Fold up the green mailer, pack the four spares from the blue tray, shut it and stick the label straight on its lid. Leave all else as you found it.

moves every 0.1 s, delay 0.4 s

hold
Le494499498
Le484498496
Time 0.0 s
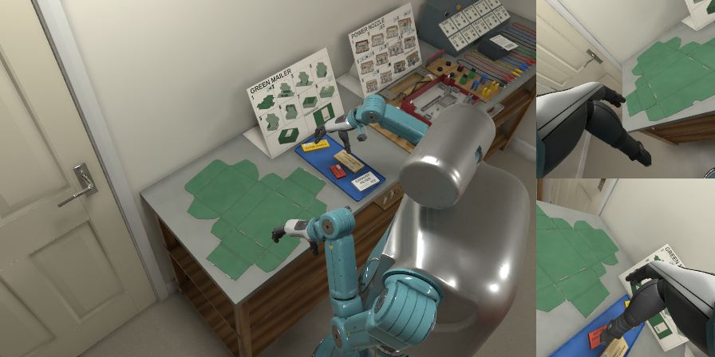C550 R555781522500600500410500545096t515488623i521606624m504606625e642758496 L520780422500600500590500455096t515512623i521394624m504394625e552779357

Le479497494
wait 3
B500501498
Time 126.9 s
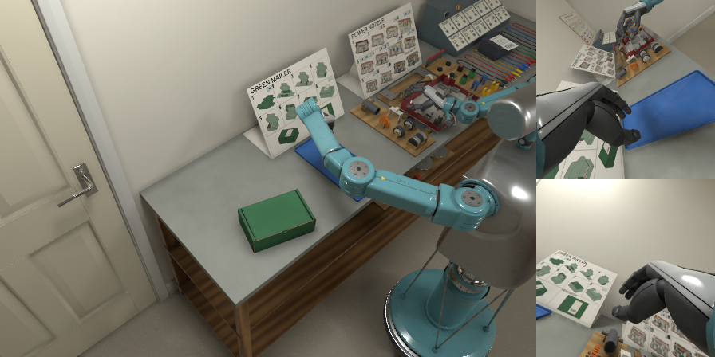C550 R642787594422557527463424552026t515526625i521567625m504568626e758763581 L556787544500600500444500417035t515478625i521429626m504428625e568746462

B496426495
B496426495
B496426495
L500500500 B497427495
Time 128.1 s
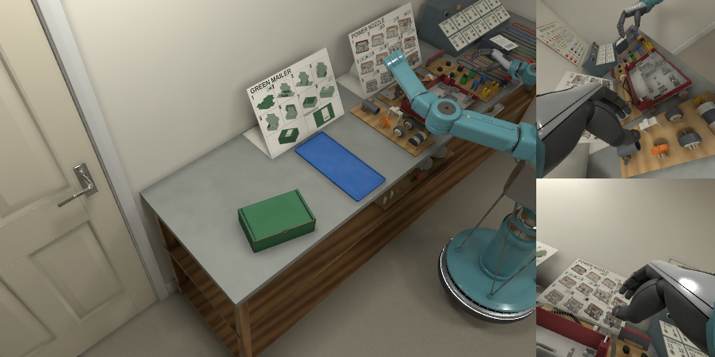C550 R725787654424557531465423554026t515526625i521567625m504568626e840763636 L636787607500600500440500420035t515478625i521429626m504428625e646746525

B497445496
B498448496
B498452497
B498455497
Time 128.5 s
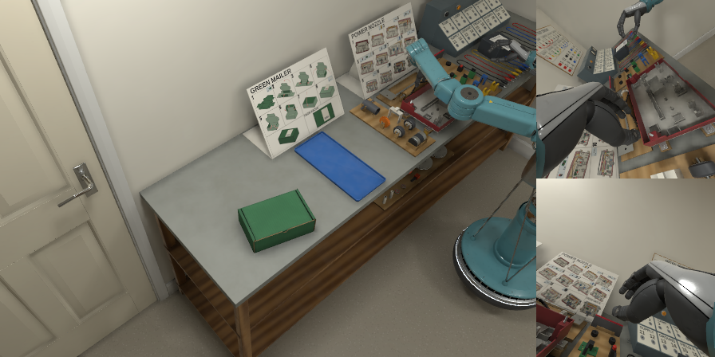C550 R749787670424557532466423554026t515526625i521567625m504568626e864763651 L660787625500600500439500421035t515478625i521429626m504428625e668746542

B498459498
B498463498
B498467498
B499470498
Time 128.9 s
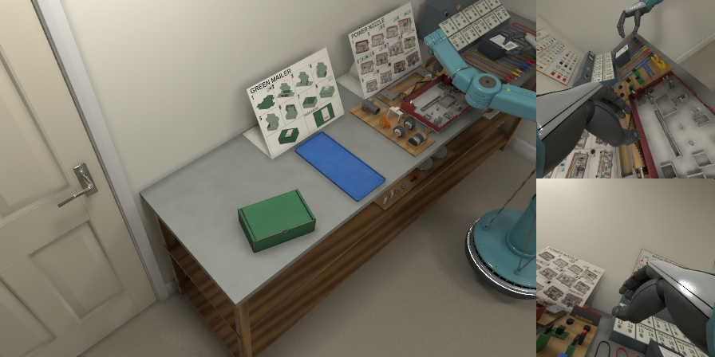C550 R768787683424557532466424555026t515526625i521567625m504568626e883763663 L678787639500600500438500421035t515478625i521429626m504428625e686746556

B499474498
B499479498
B499483499
B499488500
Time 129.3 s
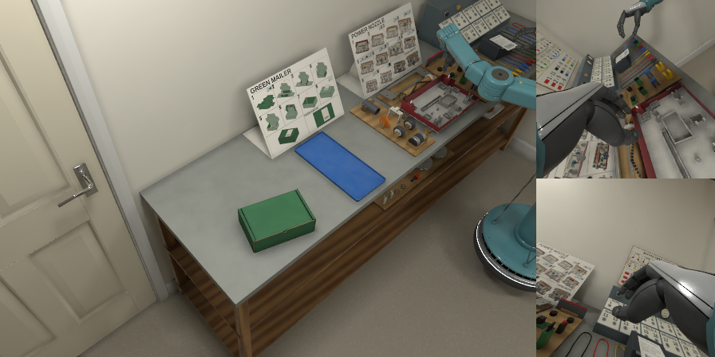C550 R781787692425557533466423555026t515526625i521567625m504568626e896763671 L692787648500600500438500422035t515478625i521429626m504428625e698746565

B500492500
hold
hold
hold
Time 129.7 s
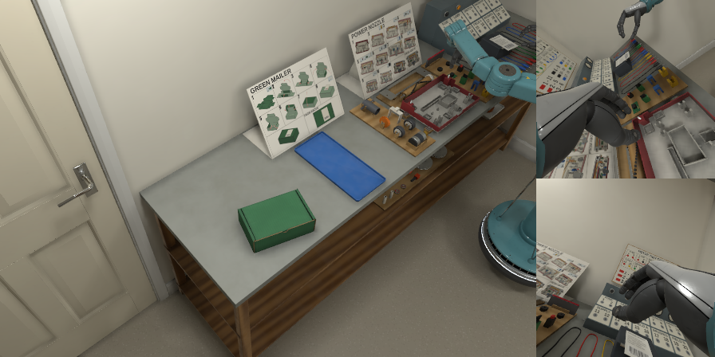C550 R788787696425557533467423555026t515526625i521567625m504568626e903763675 L698787653500600500438500422035t515478625i521429626m504428625e705746570

hold
hold
R507508510
R513517520500499500500
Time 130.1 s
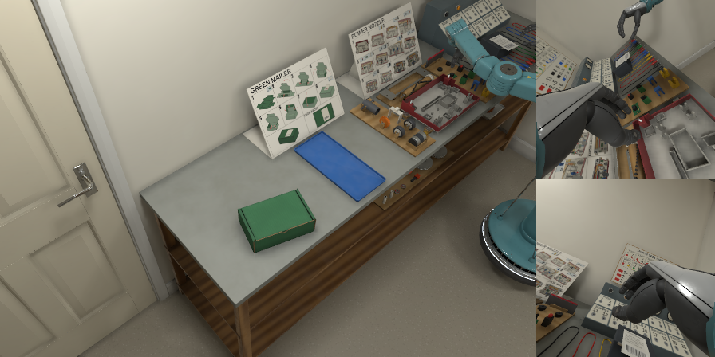C550 R789787697425557533467423555026t515526625i521567625m504568626e903763675 L699787653500600500438500422035t515478625i521429626m504428625e705746570

R519525528
R522529532500499500500
R520531531500499500500
R516531528500499500500
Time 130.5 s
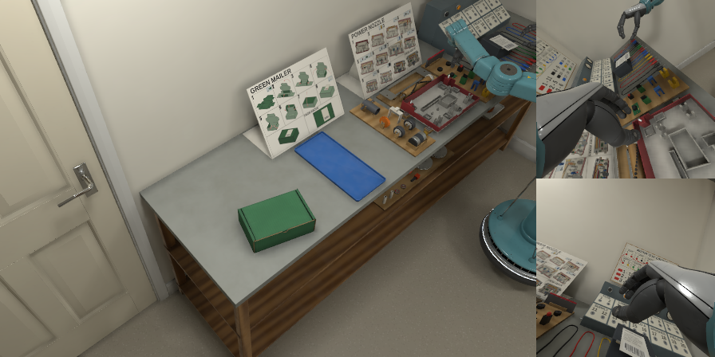C550 R791791701425557533466423555026t515526625i521567625m504568626e906763674 L699787653500600500438500422035t515478625i521429626m504428625e705746570

R509530520500499500500e494508501
R502528512
R498523506
R497519504
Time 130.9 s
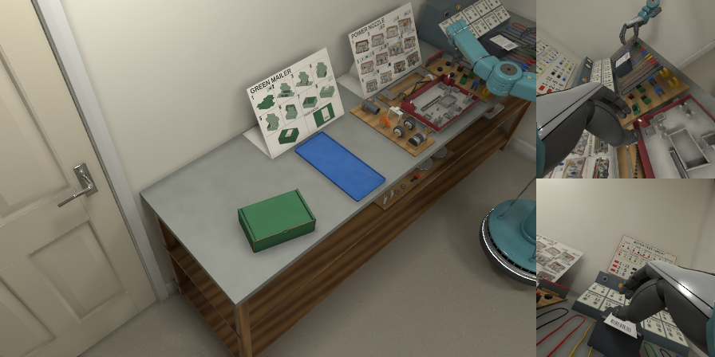C550 R799803714424557532465423554026t515526625i521567625m504568626e908766672 L699787653500600500438500422035t515478625i521429626m504428625e706746570

R498511502
hold
hold
hold
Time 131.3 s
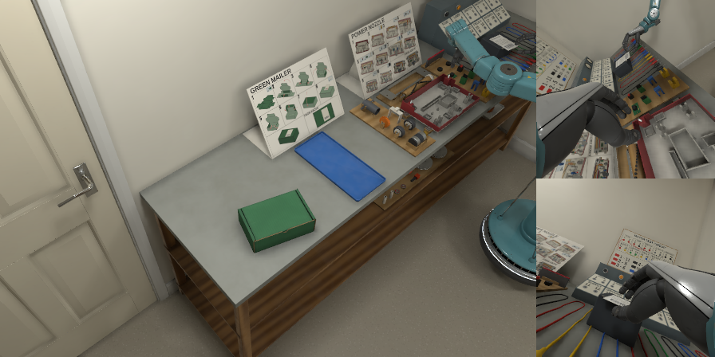C550 R799813717424557531465423554026t515526625i521567625m504568626e904770672 L699787653500600500438500422035t515478625i521429626m504428625e706746570

hold
hold
R501500501
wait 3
R495500508
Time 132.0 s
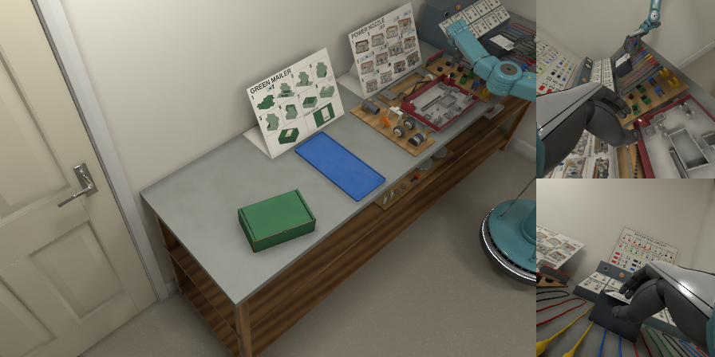C550 R799814717424557531465423554026t515526625i521567625m504568626e904771673 L699787653500600500438500422035t515478625i521429626m504428625e706746570

R490501516
R489501517
R492500512t500503500i500498500m500497500
R496499505t501505499i500499500m500499500
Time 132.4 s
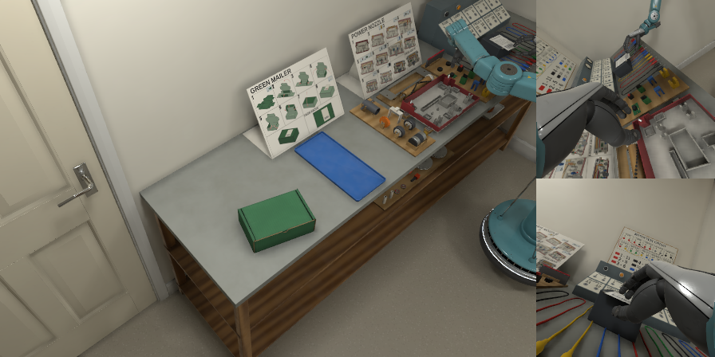C550 R799814718424557531465423554026t515526625i521567625m504568626e903771673 L699787653500600500438500422035t515478625i521429626m504428625e706746570

R499499502t501509498i500496499m500497499
R500498500t500504500i500496500m500496500
R500497500t500502500i500499500m500498500
R500497500t500505498i500497499m500498499
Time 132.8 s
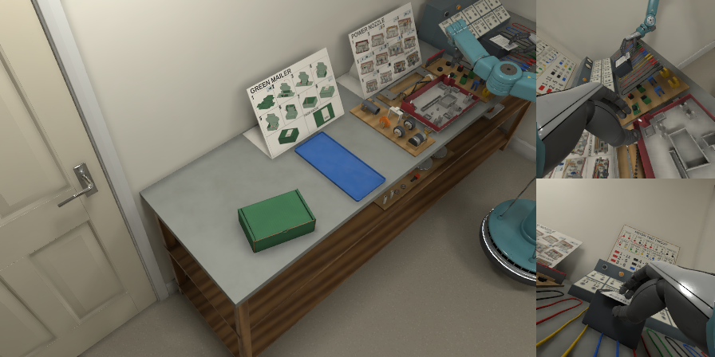C550 R795814724424557531465423554024t515527625i521566625m504566626e899773674 L699787653500600500438500422035t515478625i521429626m504428625e706746570

R500497500t500502500i500497500m500496500
R500497500t500502500m500495500
R500497500
R500498500t500502501i500497501m500495500
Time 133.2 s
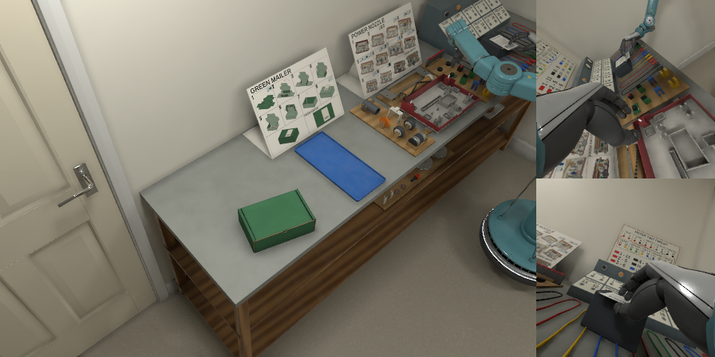C550 R795814724424557531465423554015t515533624i521563625m504563625e899772674 L699787653500600500438500422035t515478625i521429626m504428625e706746570

Ri500496500m500495500
R500499500t500503500i500495500m500495500
Rt500505500i500494500m500495500
Ri500495500m500499500
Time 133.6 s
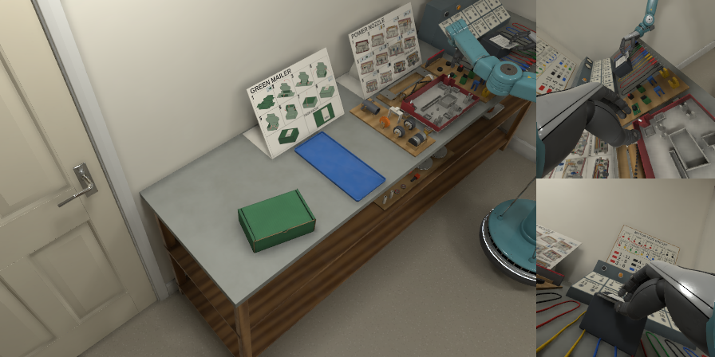C550 R795812724424557531465423554009t515535624i521560625m504559625e900772674 L699787653500600500438500422035t515478625i521429626m504428625e706746570

Rt500505500i500495500
Rt500503499i500498499m500497499
Rt500508497i499495498m501494498
Rt501513495i499491496m501492497
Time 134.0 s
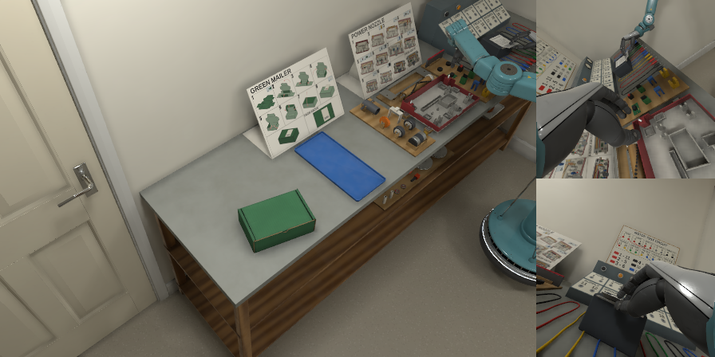C550 R795812724424557531465423554001t516538625i521555626m504554626e900772674 L699787653500600500438500422035t515478625i521429626m504428625e706746570

Rt501516494i499490496m501492496
R500500500m500492496
R501498498
R504488494
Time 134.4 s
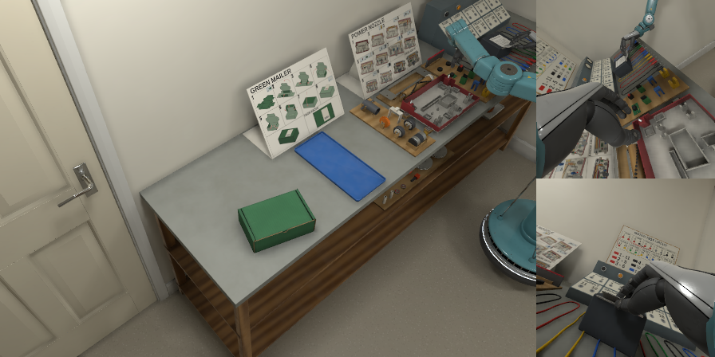C550 R795812724424557531465423554000t515540625i521552625m504554626e900772674 L699787653500600500438500422035t515478625i521429626m504428625e706746570

R507476489
R510465486i499490496e520479497
R510462485e521478495
R508465484e519480494
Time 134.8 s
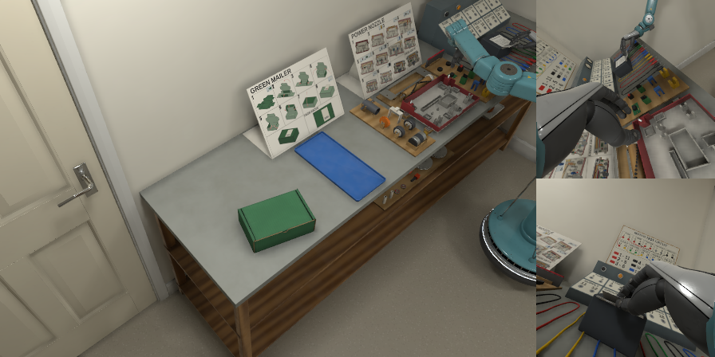C550 R795811724424557531465423554000t515541624i521551625m504553626e901771674 L699787653500600500438500422035t515478625i521429626m504428625e706746570

R503469480501501501500
R488475472503502502500
R471480464504503502500
R457485458505503503500e465513516
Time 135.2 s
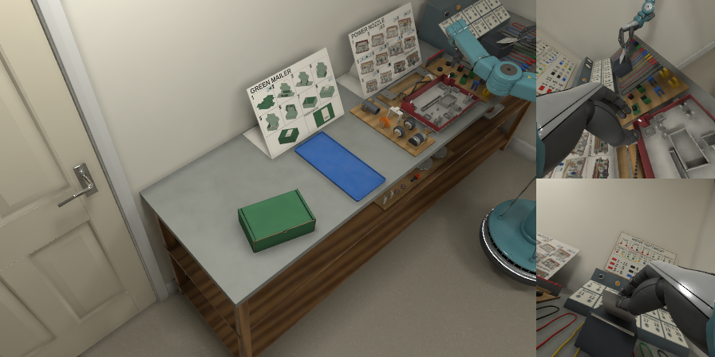C550 R799797718424557532465423554000t515541624i521551625m504552625e910762672 L699787653500600500438500422035t515478625i521429626m504428625e706746570

R450488456506504503500e450519519
R449492455507504503500e441524516
R451496455506504503500e439526510
R453499455505503503500e436527502
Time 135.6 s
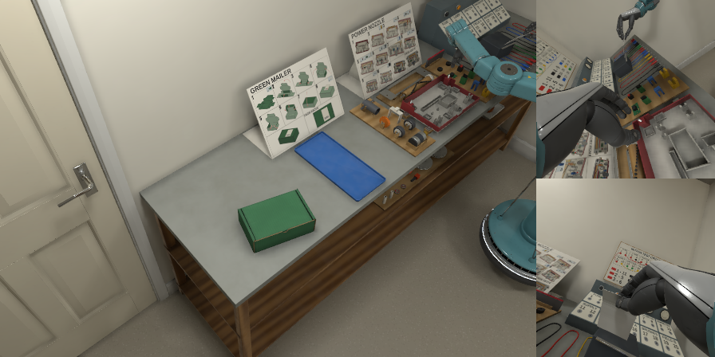C550 R792787705424554536469420552000t515541624i521551625m504552625e904763675 L699787653500600500438500422035t515478625i521429626m504428625e706746570

R453501454505503503500e434526496
R452502453505503502500e432526488
R452502452504503502500e432523481
R453501453504502502500e435519475
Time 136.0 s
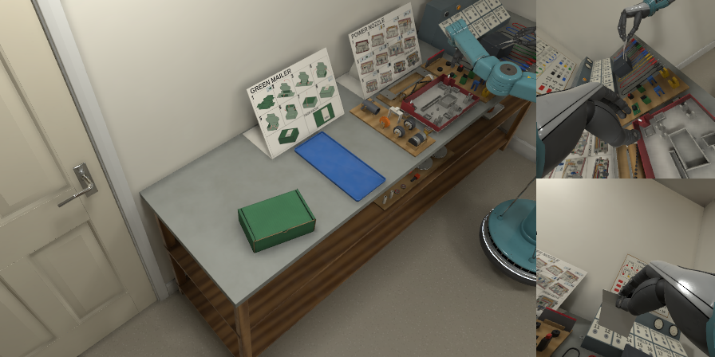C550 R771784687424547545475415546000t515541624i521551625m504552625e878774679 L699787653500600500438500422035t515478625i521429626m504428625e706746570

R456502455504502502500m501495498e441515471
R461502461503502502500e450511470
R467501466502501502500e459507472
R476501475502501501500
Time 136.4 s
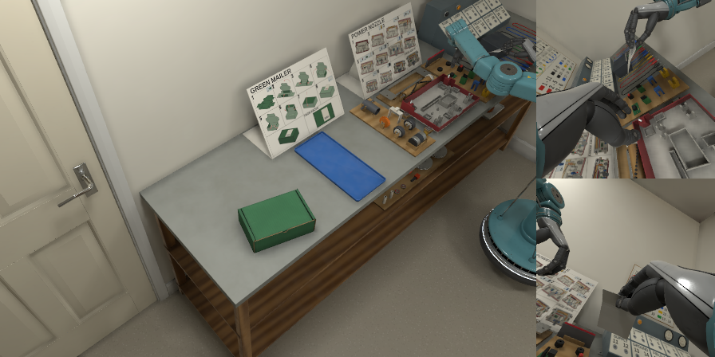C550 R751784667424541551480411542000t515541624i521551625m504552625e850783672 L699787653500600500438500422035t515478625i521429626m504428625e706746570

R484501485t501513495i499491496
R492500493t501511496i500492497m500496498
Rt501510496i500493497m500497498
hold
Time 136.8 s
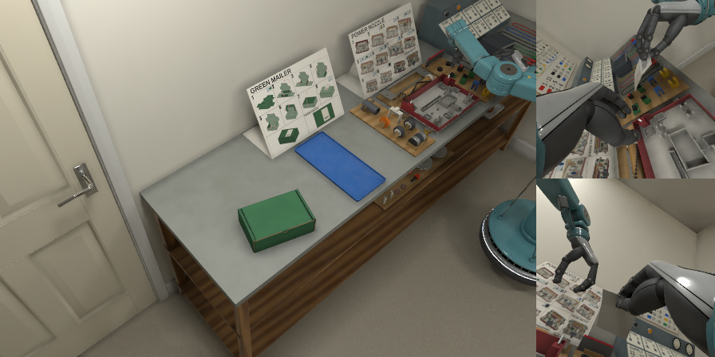C550 R736785651425536555484409538000t515541624i521551625m504552626e832787660 L699787653500600500438500422035t515478625i521429626m504428625e706746570

hold
B500501500
B500504500
B500508500
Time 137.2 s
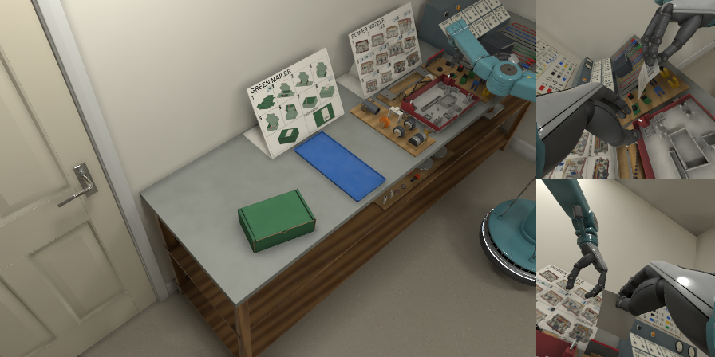C550 R733785649425536556484409538000t516541624i521551625m504552625e830787658 L699787653500600500438500422035t515478625i521429626m504428625e706746570

B499513500
B499518500
B499522500
B499525500
